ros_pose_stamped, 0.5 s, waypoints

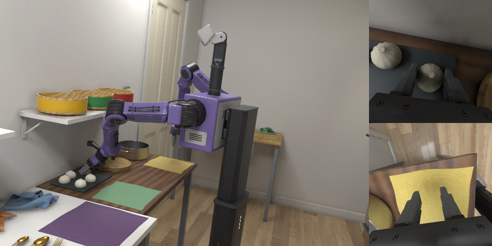R 419 -394 907, 0 0 -100, -99 -17 0, 40. L 630 216 829, 66 11 -74, 17 -99 0, 52. Base. Camera -567 1549 1457, 43 -88 -18, -88 -45 11
right_pose: {position: {x: 0.4189, y: -0.3935, z: 0.9074}, orientation: {x: -0.765, y: 0.644, z: -0.001, w: 0.000}}
right_gripper: {position: 0.0395}
left_pose: {position: {x: 0.6304, y: 0.2158, z: 0.8291}, orientation: {x: -0.929, y: -0.078, z: -0.359, w: 0.031}}
left_gripper: {position: 0.0523}
base: {forward: 0.0000, left: 0.0000, turn_left: 0.000}

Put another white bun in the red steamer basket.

right_pose: {position: {x: 0.4189, y: -0.3936, z: 0.9073}, orientation: {x: -0.765, y: 0.644, z: -0.001, w: 0.000}}
left_pose: {position: {x: 0.5996, y: 0.2102, z: 0.8583}, orientation: {x: -0.929, y: -0.077, z: -0.360, w: 0.031}}
left_gripper: {position: 0.0511}
